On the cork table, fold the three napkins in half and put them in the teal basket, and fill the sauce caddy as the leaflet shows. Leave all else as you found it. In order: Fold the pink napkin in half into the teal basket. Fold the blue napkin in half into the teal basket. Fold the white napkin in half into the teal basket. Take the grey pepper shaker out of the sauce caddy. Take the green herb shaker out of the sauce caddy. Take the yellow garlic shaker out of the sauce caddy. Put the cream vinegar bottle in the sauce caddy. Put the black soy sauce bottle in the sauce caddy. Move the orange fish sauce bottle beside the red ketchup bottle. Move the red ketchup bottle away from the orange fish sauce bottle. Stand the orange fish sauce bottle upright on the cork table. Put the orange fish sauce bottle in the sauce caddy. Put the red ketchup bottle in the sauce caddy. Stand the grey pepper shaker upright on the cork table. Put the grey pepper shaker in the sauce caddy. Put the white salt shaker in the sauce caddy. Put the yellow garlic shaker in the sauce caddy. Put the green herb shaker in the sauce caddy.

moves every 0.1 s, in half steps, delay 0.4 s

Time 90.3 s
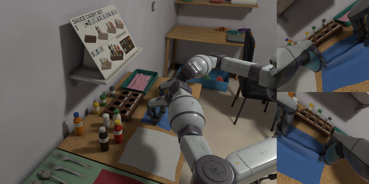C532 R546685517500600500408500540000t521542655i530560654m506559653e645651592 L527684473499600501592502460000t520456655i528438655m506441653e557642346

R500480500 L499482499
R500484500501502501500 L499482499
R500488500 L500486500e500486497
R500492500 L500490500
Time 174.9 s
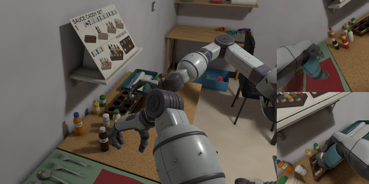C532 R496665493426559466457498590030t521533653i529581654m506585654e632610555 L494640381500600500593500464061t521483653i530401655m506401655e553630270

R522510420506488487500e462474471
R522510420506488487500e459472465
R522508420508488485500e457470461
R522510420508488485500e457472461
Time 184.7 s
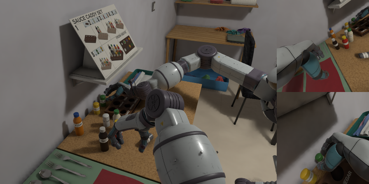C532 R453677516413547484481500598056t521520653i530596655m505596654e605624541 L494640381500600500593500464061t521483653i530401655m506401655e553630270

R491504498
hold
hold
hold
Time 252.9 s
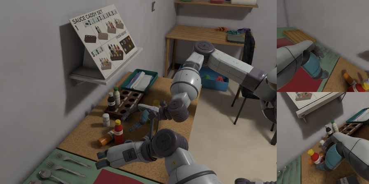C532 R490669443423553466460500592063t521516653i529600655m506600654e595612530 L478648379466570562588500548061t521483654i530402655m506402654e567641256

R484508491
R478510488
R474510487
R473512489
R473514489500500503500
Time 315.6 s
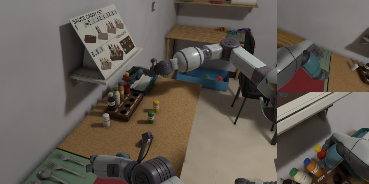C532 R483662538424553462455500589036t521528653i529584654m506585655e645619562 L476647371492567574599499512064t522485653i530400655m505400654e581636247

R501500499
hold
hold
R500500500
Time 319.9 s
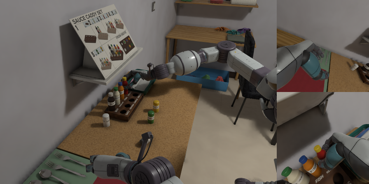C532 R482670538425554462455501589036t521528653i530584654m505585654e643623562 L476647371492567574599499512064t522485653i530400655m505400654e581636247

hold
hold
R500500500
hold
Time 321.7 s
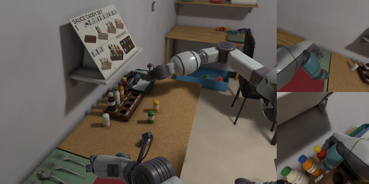C532 R482670538425554462455501589053t521520653i530593655m505594655e643624562 L476647371492567574599499512064t522485653i530400655m505400654e581636247

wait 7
R509498505
R520496510
R539490519
R552484523501500499500
R560472506501500496500
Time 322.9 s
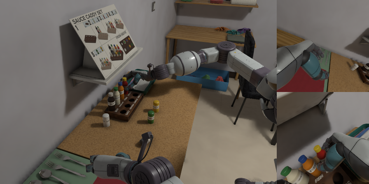C532 R482670538425554462455501589062t521516653i530599655m505599655e643624562 L476647371492567574599499512064t522485653i530400655m505400654e581636247

R560464481504500493500e548470506
R554456455505498488500
R549456437508498485500
R539462427510498482500
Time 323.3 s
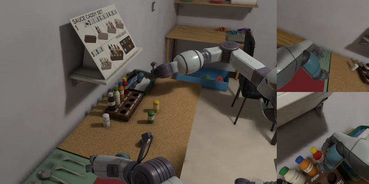C532 R490668541425555463456500590062t521516653i530599655m505599655e653623565 L476647371492566574599499512064t522485653i530400655m505400654e581636247

R529472421513496480500
R514482416513494477500e463476488
R506492411516494474500e442470480
R500502408517492472500e431468475
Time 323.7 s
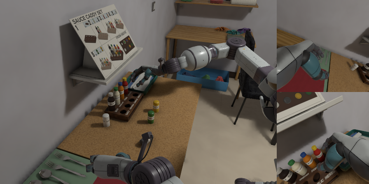C532 R501659532430562465455500589062t521516653i530599655m505599655e658616565 L476647371492566574599499512064t522485653i530400655m505400654e581636247

R498498407517492472500e425474473
R500502408517492472500
R500500408516492474500
R500500408516492474500
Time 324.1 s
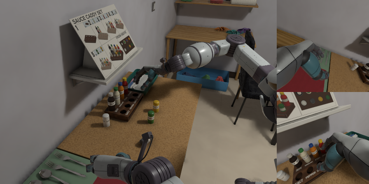C532 R505657515442575469452498588062t521516653i530599655m505599655e649610561 L476646371492567574599500512064t522485653i530400655m505400654e581636247

R500500408516492474500
R500502408517494472500e412470445
R500502408517494472500e412478442
R500502408516492474500
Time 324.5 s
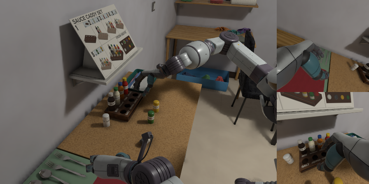C532 R506657497458587476447498585062t521516653i530599655m505599655e633603554 L476647371492567574599499512064t522485653i530400655m505400654e581636247

R498504409516492474500
R499504412516492474500
R497510417517492475500
R498516422519492476500
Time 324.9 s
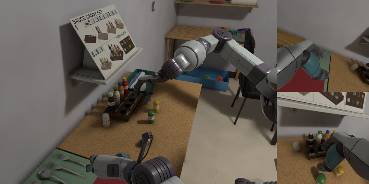C532 R507658479476596485443499582062t521516653i530599655m505599655e616598542 L476647371492567574599499512064t522485653i530400655m505400654e581636247

R499524426520494475500
R501528433520494475500e435482414
R500532438520494478500
R500534441520492478500
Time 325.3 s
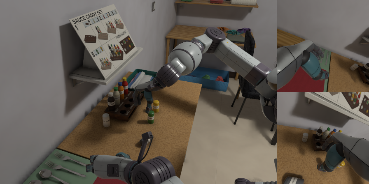C532 R507660461494600496438500578062t521516653i530599655m505599655e600592526 L476647371492567574599499512064t522485653i530400655m505400654e581636247

R500538441520492478500
R499540442520492478500
R497540443520494478500e453496406
R499536448519494479500e459496409
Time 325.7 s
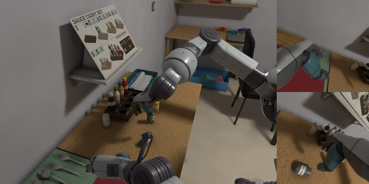C532 R508667447513598512434500575062t521516653i530599655m505599655e588590509 L476647371492567574599499512064t522485653i530400655m505400654e580636247

R501528455516494482500e467502424
R500522467511496488500
R501514482507498493500
R500508492
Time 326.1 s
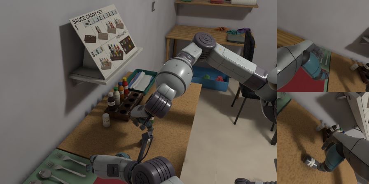C532 R508673438526593525431500572062t521516653i530599655m505599655e578591491 L476647371492567574599499512064t522485653i530400655m505400654e580636247

hold
hold
hold
R501502501
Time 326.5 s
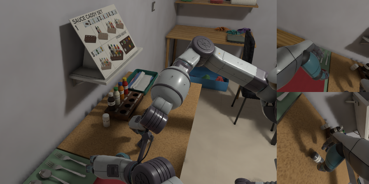C532 R509677432533589532429501570062t521516653i530599655m505599655e574592483 L476647371492567574599499512064t522485653i530400655m505400654e581636247

R500506503
R499510501
R499512501501498501500
R500512500
R499512501
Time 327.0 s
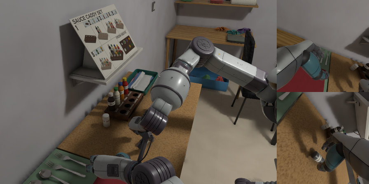C532 R509678432532589532429501570062t521516653i530599655m505599655e574593483 L476647371492567574599500512064t522485653i530400655m505400654e581636247

R499512501
R499512501
R501512501
R501512501
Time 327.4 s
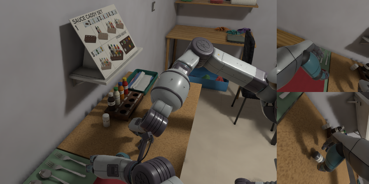C532 R509680432532589533428500570062t521516653i530599655m505599655e574594483 L476647371492567574599499512064t522485653i530400655m505400654e581636247

R499512501
R499512501499498501500
R499514501
R500512503
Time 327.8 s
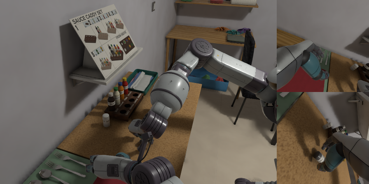C532 R509682433532589533428500570062t521516653i530599655m505599655e573595483 L476647371492567574599499512064t522485653i530400655m505400654e581636247

R499510501
R500508500
R500508500
R500508500
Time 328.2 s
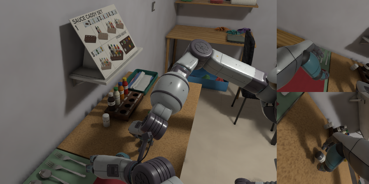C532 R508685433531589533428500569062t521516653i530599655m505599655e573596484 L476647371492567574599500512064t522485653i530400655m505400654e581636247

R500508500
R500508500
R500506500
R500500500
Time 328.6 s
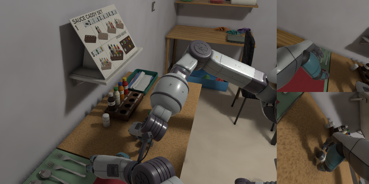C532 R508687433531589533428500569062t521516653i530599655m505599655e573597484 L476647371492567574599499512064t522485653i530400655m505400654e581636247

hold
hold
hold
hold
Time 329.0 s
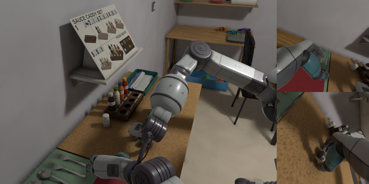C532 R508688433531589533428499569062t521516653i530599655m505599655e572598484 L476647371492567574599500512064t522485653i530400655m505400654e581636247

hold
Rt500504500i500498500m501498500
Rt500507500i500495500m501495500
Rm500495500
Rt500505500i500495500m500495500
Rt500504500i500495500m500495500
Rt500504500i500495500m500495500
Rt500504500i500495500m500495500
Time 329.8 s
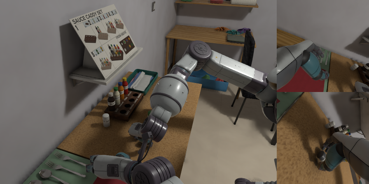C532 R508688433531589533428500569053t521522653i530596655m506595655e572598484 L476647371492567574599499512064t522485653i530400655m505400654e581636247

Rt500504500i500494500m500495500
Rt500504500i500494500m500495500
Rt500505500i500494500m500495500
Rt500505500i500493500m500495500
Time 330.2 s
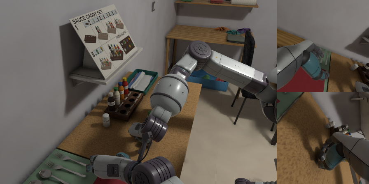C532 R508688433531589533428499569044t521526654i529592655m506589655e572598484 L476647371492567574599499512064t522485653i530400655m505400654e581636247

Rt500501500i500493500m500495500
Ri501492499m500500499
Rt500499499i501492499
Ri500492499
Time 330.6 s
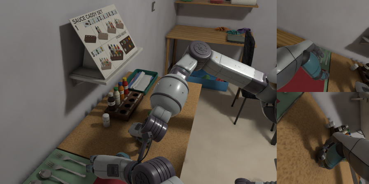C532 R508687433531589533428499569034t521531654i529586655m506583655e572598484 L476647371492567574599500512064t522485653i530400655m505400654e581636247

Rt500506499i500496499m500497500
Rt501511498i500495498m500496499
Rt501515497i500493497m500495499
Rt501513498i500492498
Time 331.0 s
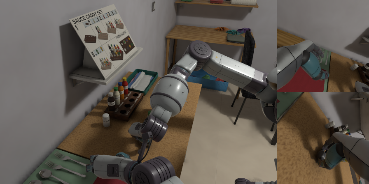C532 R508687433531589533428499569034t521528653i530581655m506584654e573597484 L476647371492567574599500512064t522485653i530400655m505400654e581636247

hold
Rt501510498i500493498
Rt501512498i500492498
hold
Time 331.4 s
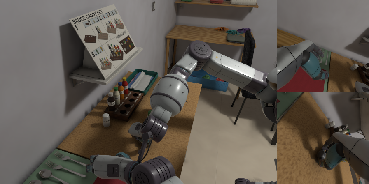C532 R508688433531589533428499569030t521531653i530582655m506582654e572598484 L476647371492567574599500512064t522485653i530400655m505400654e581636247

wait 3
R500498500
R500496500
R500492500t501510498i500493498
R500490500t500508498i500494499m500497499
hold
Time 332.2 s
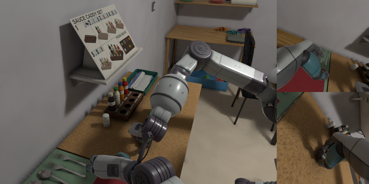C532 R508687433531589533428500569030t522531654i530582655m506582654e572598484 L476647371492567574599499512064t522485653i530400655m505400654e581636247

hold
hold
hold
hold
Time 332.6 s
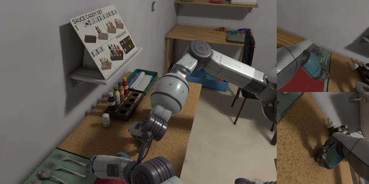C532 R508686433531589533428500569031t521531653i530581655m506582654e573597484 L476647371492567574599500512064t522485653i530400655m505400654e581636247

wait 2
R499496501499500501500
R499494501496502504500
R497490506492504509500
R496486507488506513500
R495482512485506516500
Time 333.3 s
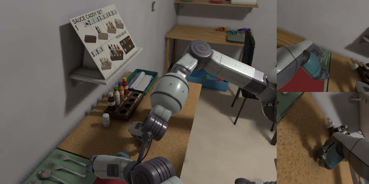C532 R508686433530590532428500569031t521530653i530581655m506582654e573597484 L476647371492567574599499512064t522485653i530400655m505400654e581636247

R495480512482508516500
R495480512481508518500
R495480512481508521500
R494482513481508521500
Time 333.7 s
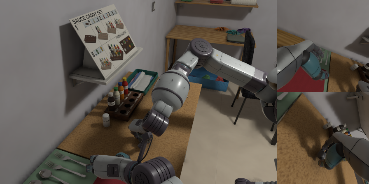C532 R507683434524594525430499572031t521530653i530581655m506582654e575596490 L476647371492566574599499512064t522485653i530400655m505400654e581636247

R494482513483508519500
R494486513483508519500
R495490512484510521500
R494492513485510522500
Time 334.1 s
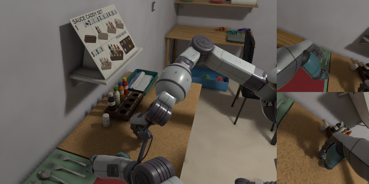C532 R505680436511599511435499576031t521530653i530581655m506582654e580595500 L476647371492566574599499512064t522485653i530400655m505400654e581636247

R492492512485510522500
R494492513485510522500
R494492513485508522500
R494494513485508522500e521504533
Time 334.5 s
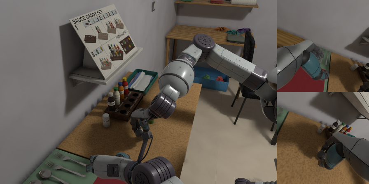C532 R503677438495600498441498580031t521530653i530581655m506582654e584596508 L476647371492567574599499512064t522485653i530400655m505400654e581636247

R494494513485510522500
R495494512485510522500
R495494512485508522500
R494496513485508522500
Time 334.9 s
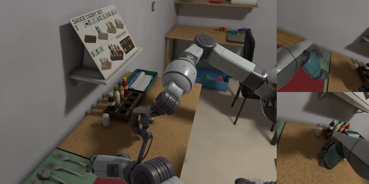C532 R501676440481598490445498584031t521530653i530581655m506582654e588598515 L476647371492567574599499512064t522485653i530400655m505400654e581636247

R494496513485510522500
R494496516485510522500t502509499m500496499
R495498514487510523500
R494498516490510523500
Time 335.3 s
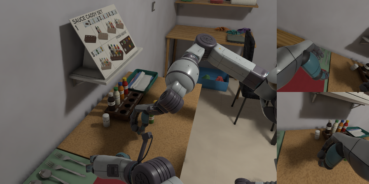C532 R499674442465592482451499587031t521530653i530581655m506582654e592600521 L476647371492567574599500512064t522485653i530400655m505400654e581636247

R495500514491512524500
R494500519491512524500t500510498
R494500519491512524500t500511497i499493498
R494500519493512523500t500512497m501496498
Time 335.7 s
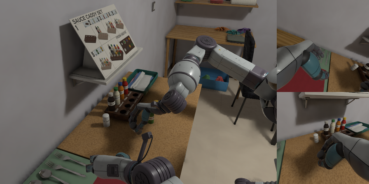C532 R498674445450583477458500591031t522530654i530581655m506581654e594604526 L476647371492567574599500512064t522485653i530400655m505400654e581636247

R495502517491512524500e500518506
R495502517493512526500e500520508
R495500517493512526500m500496499e497522506
R494502519493512523500e497528506 Le500500500
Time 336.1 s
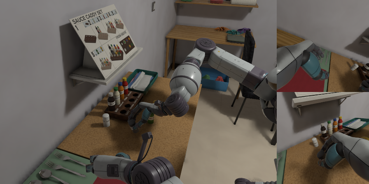C532 R496673449435572478466498594030t522531653i529581655m506581654e595609529 L476647371492567574599499512064t522485653i530400655m505400654e581636247

R492502517493512523500
R494500516493510523500
R495502512492510520500
R496500510495508514500
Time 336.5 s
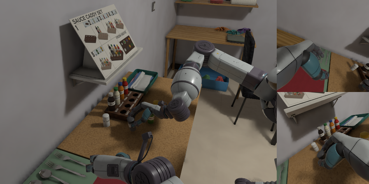C532 R494673453422559480474498597030t522531653i529581655m506582654e595614530 L476647371492567574599499512064t522485653i530400655m505400654e581636247

R497500506498504509500
hold
R500500500
hold
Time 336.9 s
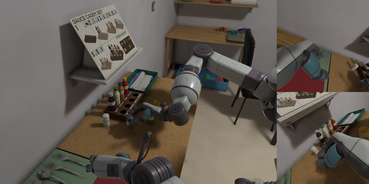C532 R492672456413547483481500598030t522531653i529581655m506581654e595619531 L476647371492567574599499512064t522485653i530400655m505400654e581636247

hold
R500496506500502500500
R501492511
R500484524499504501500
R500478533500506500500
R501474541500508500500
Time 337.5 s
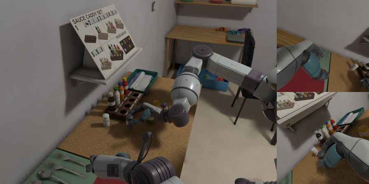C532 R492672456412545484482500598030t522531653i529581655m506581654e595619531 L476647371492567574599499512064t522485653i530400655m505400654e581636247

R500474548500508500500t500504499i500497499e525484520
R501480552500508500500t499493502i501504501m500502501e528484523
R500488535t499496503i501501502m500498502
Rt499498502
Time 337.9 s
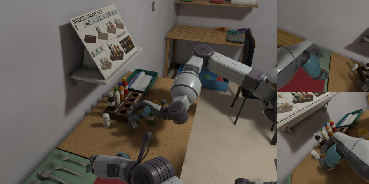C532 R492669461412545486485500599015t522541651i529575653m506578653e598618534 L476647371492567574599499512064t522485653i530400655m505400654e581636247

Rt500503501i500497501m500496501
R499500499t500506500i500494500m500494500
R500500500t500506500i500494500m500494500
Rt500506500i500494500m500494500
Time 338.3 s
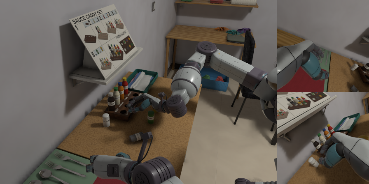C532 R492665470411545490489500599020t521537653i530577654m506578655e602616537 L476647371492567574599500512064t522485653i530400655m505400654e581636247

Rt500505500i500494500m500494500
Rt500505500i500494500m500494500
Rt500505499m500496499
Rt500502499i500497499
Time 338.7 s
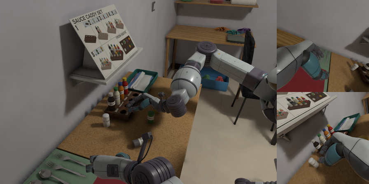C532 R492665470411545490489500599007t521543653i530571655m506571655e602616537 L476647371492567574599499512064t522485653i530400655m505400654e581636247

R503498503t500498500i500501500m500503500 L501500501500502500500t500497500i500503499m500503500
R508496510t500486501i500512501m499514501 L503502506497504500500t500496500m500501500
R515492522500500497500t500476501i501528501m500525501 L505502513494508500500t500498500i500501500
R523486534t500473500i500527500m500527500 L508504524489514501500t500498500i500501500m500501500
